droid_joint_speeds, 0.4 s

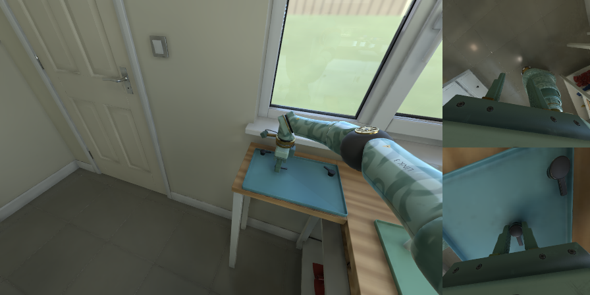R joints 86 43 -99 39 -106 84 -72, 588 -488 19, 0 0 -100, 68 -73 0, 24. L joints 83 81 -62 118 138 -127 81, 401 403 227, 0 1 -100, -1 -100 -1, 46. Torso joints 284. Base. Head -24 37. Camera 167 -35 553, 73 -33 -60, -41 -91 0

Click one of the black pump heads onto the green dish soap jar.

[0.12, 0.10, -0.03, 0.18, -0.06, 0.09, 0.12, 1.00, 0.00, 0.00, 0.00, 0.00, 0.00, 0.00, 0.00, 0.58, 0.000, 0.000, 0.000, 0.000, 0.00, 0.00]
